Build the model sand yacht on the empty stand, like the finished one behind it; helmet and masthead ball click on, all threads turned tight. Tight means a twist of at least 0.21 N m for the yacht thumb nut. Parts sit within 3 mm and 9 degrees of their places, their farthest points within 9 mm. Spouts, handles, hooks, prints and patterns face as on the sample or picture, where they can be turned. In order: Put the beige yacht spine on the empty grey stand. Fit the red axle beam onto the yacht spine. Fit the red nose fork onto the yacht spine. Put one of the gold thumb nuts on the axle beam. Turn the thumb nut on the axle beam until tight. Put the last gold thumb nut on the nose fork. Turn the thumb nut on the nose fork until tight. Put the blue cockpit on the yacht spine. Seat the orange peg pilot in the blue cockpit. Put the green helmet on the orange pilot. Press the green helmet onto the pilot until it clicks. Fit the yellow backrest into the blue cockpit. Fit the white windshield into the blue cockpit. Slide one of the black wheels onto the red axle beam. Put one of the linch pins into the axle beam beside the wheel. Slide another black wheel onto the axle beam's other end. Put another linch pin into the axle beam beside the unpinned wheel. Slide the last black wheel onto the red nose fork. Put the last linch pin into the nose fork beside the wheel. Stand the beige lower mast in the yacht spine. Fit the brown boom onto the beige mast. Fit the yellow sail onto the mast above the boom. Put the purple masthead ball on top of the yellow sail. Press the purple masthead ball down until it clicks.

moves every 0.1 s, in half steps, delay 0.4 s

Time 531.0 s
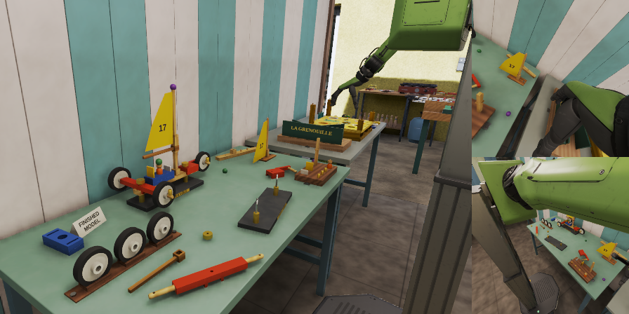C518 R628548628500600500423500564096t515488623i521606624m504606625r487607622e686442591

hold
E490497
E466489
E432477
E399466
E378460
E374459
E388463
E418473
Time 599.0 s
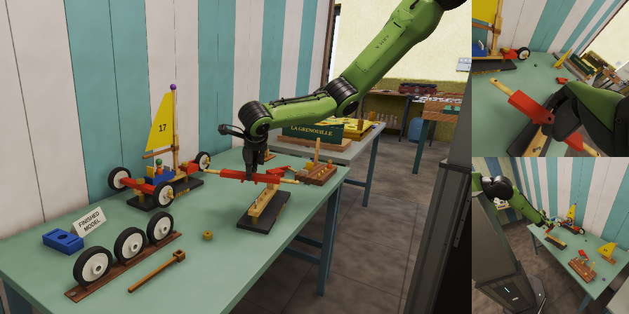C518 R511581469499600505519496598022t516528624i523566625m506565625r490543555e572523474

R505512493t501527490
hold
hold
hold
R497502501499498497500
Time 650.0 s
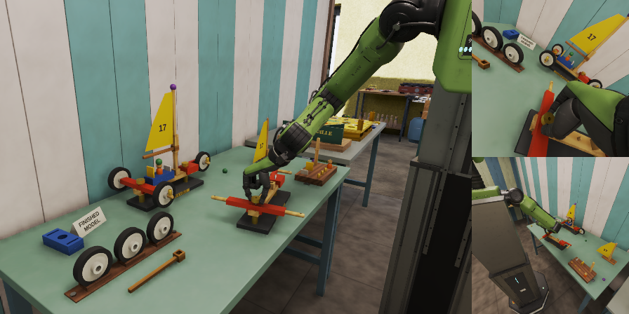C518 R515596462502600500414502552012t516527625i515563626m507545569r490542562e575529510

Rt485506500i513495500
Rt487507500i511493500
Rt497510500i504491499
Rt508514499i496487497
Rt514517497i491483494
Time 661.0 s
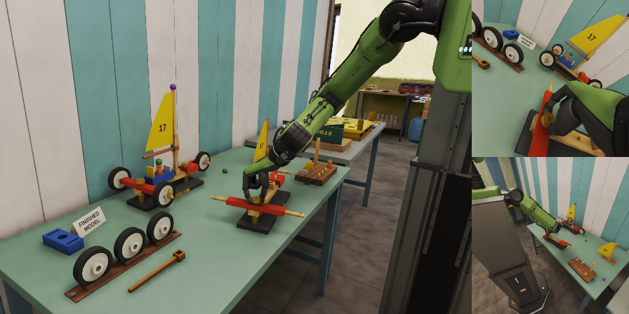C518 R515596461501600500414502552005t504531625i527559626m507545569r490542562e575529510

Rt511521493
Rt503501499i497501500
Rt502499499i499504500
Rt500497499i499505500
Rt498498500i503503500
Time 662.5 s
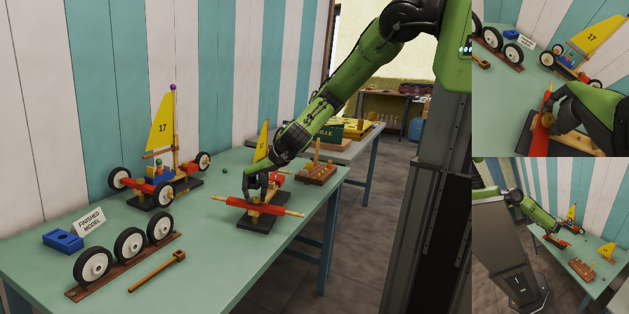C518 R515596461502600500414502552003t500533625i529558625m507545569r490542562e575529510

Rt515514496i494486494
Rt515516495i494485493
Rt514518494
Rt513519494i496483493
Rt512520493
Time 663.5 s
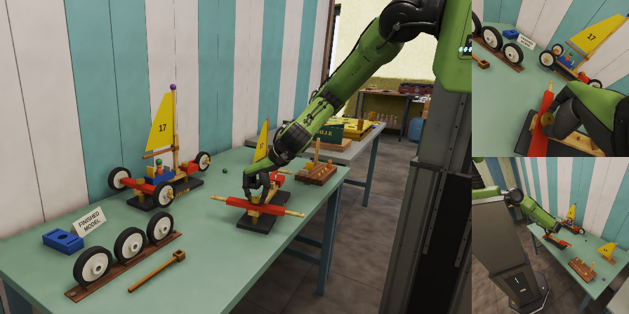C518 R515596462502600500414501552012t512527625i517563626m507545569r490542562e575529510

Rt488503500i511498500
Rt486507500i514494500
Rt490509499i510492499
Rt499511499i502490498
Rt508514498i494486496
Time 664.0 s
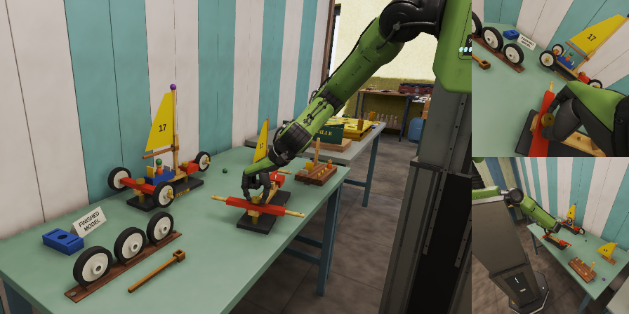C518 R515596461501600500414502552018t511523625i519567626m507545569r490542562e575529510

Rt513517498i491483495
Rt516512499i492486496
Ri493487495
Rt516513497i493487494
Ri493486493
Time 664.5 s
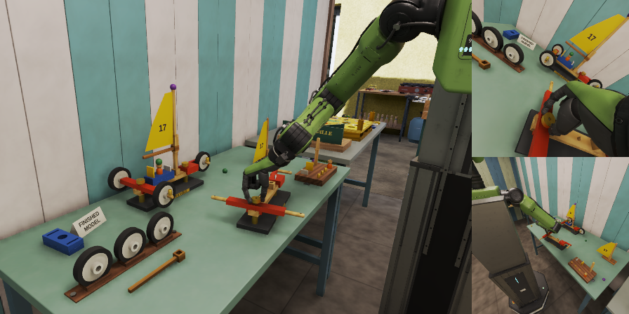C518 R515596461502600500414502552003t501533624i529558625m507545569r490542562e575529510

Rt514516495
Rt513518494i495484493
Ri496483493
Rt511520493i496483493
hold
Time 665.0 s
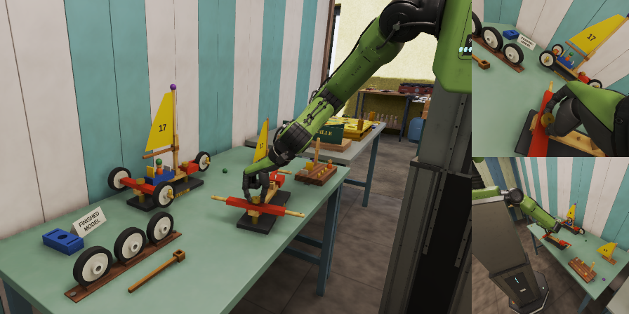C518 R515596461501600500414501552009t508529626i524561626m507545569r490542562e575529510

Rt502500499i497501500
Rt499497499i499504500
Rt499496499i500505500
Rt495498500i503503500
Rt490501500i509500500
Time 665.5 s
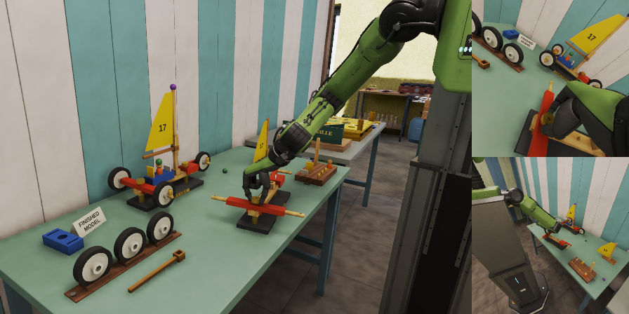C518 R515596462502600500414502552011t517527625i516563625m507545569r490542562e575529510

Rt485505500i513495500
Rt487508500i513493500
Rt495509500i506492499
Rt505513499i497488497
Rt512517498i491483495
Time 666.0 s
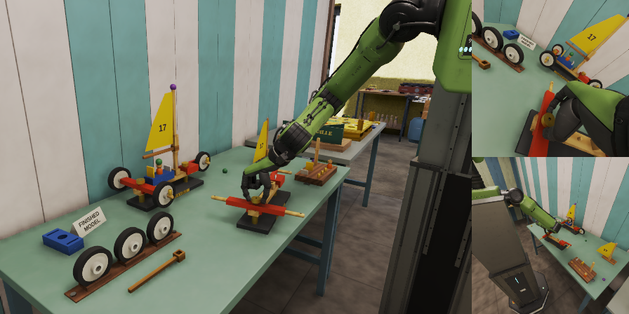C518 R515596461502600500414502552017t508524625i522567626m507545569r490542562e575529510

Rt516512499
Ri493487496
Rt515512498i494487495
Rt514513497i493486494
Rt514515495i493485493
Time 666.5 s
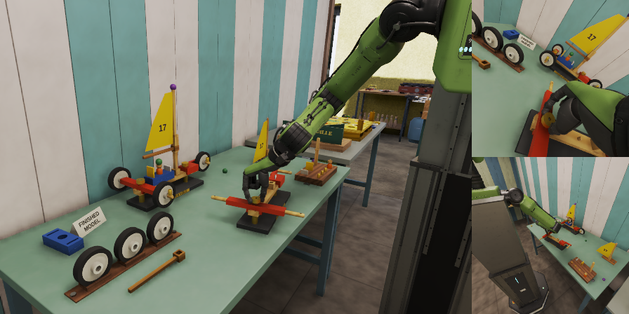C518 R515596461502600499414502552002t501534625i528557625m507545569r490542562e575529510

hold
Rt513518494i495484493
hold
Rt511520493
Rt504520493
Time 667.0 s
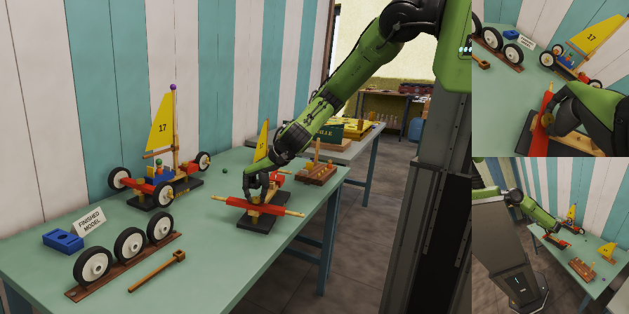C518 R515596461501600500414501552009t508529625i523561626m507545569r490542562e575529510

Rt502513496i500489496
Rt501502499i499500499
Rt502496500i499506500
Ri499505500
hold
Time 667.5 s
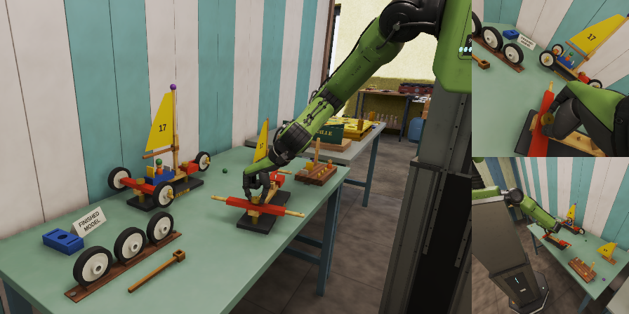C518 R515596462501600500414501552011t514527625i517562626m507545569r490542562e575529510

hold
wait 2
Rt500501500i500501500m500500502r500499502
Rm499500502r500499504
Rt500503500i500499500m499499505
Rt500507500i500495500
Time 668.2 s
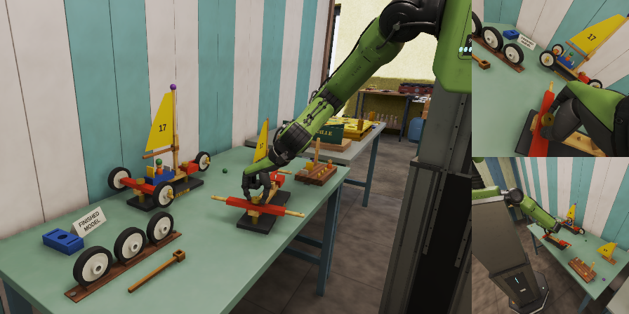C518 R515596461502600500414502552018t515523625i515568625m507545569r490542562e575529510

hold
Rt499501500i500495500m500500501
Rt500503499i500498500
Rt500510497i501492498m500500499r500500499
Rt501517495i502486495m500500497r500500497
Rt501520494i502483494
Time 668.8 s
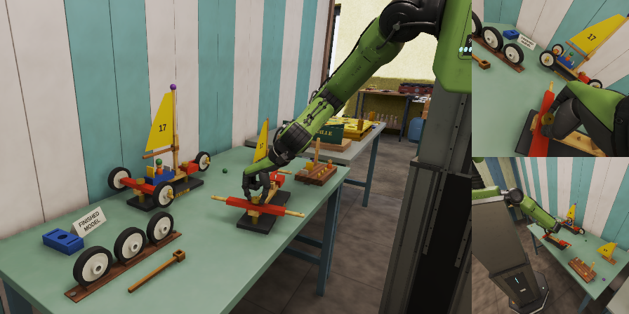C518 R515596461502600499414502552013t515527625i515565626m506543574r490541566e575529510

Rm500500497r500500497
Rm500500497r500500497
Rm500500497
Rm500500497r500500497
hold
Rm500500497r500501497
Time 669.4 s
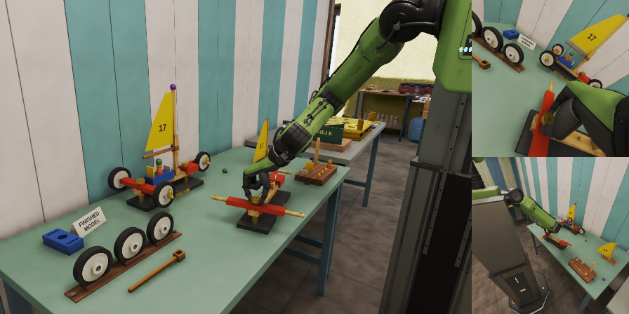C518 R515596461502600500414502552011t515528625i515563625m506544571r490541562e575529510

hold
Rm500500497r500501498
hold
hold
Rm500501498r500501499
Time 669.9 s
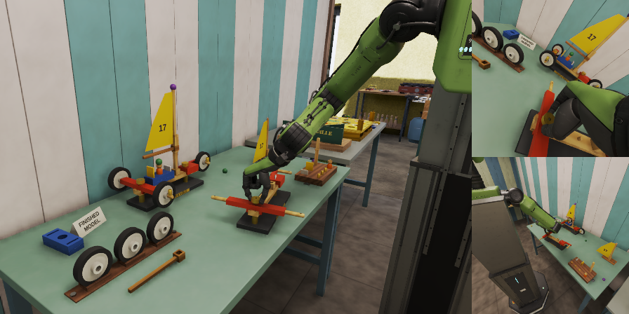C518 R515596461502600500414502552011t515528625i515563625m506544566r490541558e575529510

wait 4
Rt501515496i502485495m500500501r500500501
Rt500500499i500500499m500500502
Rt499495500i500505500m500500503r500499502
Rt495496500i504504500r500499502
Rt489500500i510501500m500500502r500499503
Rt486505500i514495500m500500502
Rt487508500i512493500
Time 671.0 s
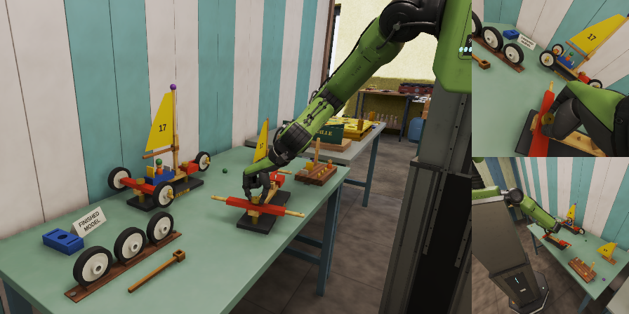C518 R515596461502600500414502552012t515527625i515563625m506545563r490543556e575529510

Rt496509500i505491499m500500502r500500501
Rt506513499i496487497r500500501
Rt513517498i491483495
Rt516511499i492487496r500500501
hold
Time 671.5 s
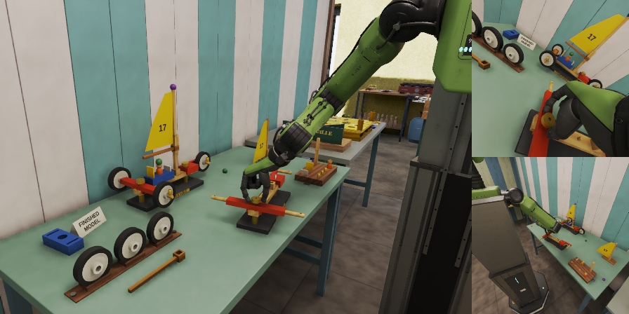C518 R515596461502600500414502552011t500528625i529563625m506545567r490542560e575529510

Rt515512498i494487494m500500501
Rt514514497i494486494
Rt514515495i493486493
Rt515516495
Rt514517494i495484493
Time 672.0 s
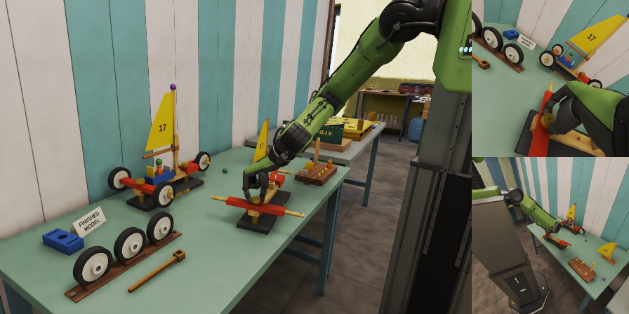C518 R515596461501600500414501552005t504532625i527558626m506545568r490542561e575529510

Rt512519494r500500501
Ri499483494
Rt503501499i497501500
Rt502498499i498503500
Rt501497499i498505499
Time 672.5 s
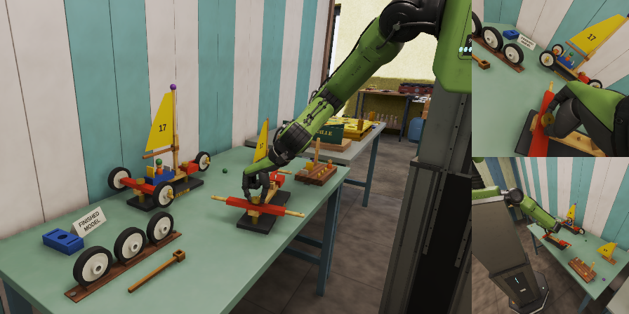C518 R515596461501600500414501552011t510528625i520562625m506545569r490542561e575529510

Rt498498500i502503500
Rt492500500i508501500
Rt487504500i513497500
Rt486507500i513493500
Rt492508500i508492500
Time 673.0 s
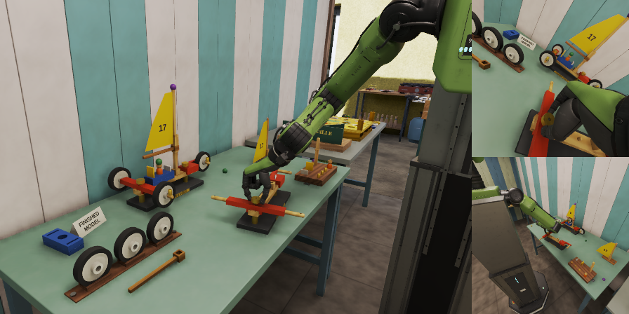C518 R515596461501600500414502552015t515525625i515566625m506545569r490542562e575529510

Rt502511500i499489498
Rt511516498i493485495
Rt514517497i491483493
Rt515511498i493487495
Rt515511498i493487495
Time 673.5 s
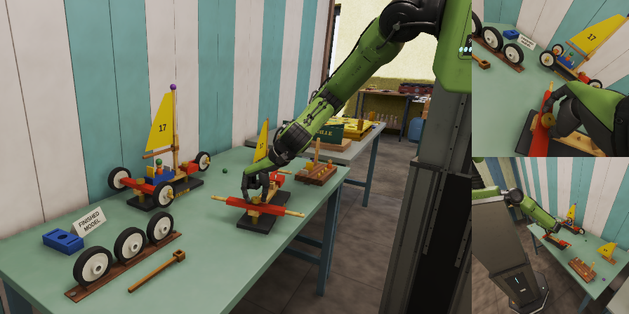C518 R515596461502600500414502552011t500528625i530563626m506545569r490542562e575529510

Rt515512497i493487494
Ri493486494
Rt515515495i493485493
Rt515517495i494485493
Rt514518494i495484493
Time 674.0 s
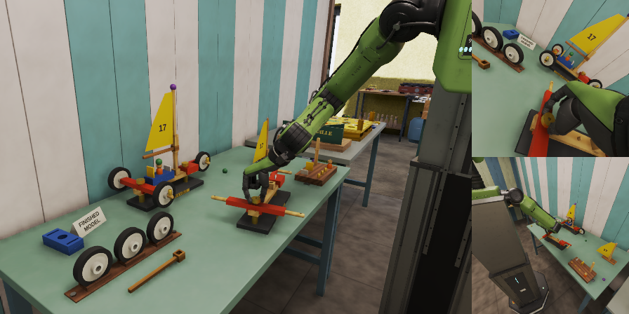C518 R515596461502600500414502552004t504532625i528558625m506545569r490542562e575529510

Rt512520494
hold
R501500498t502500499i497502500
Rt501497499i498505500
Rt500497499i500505500
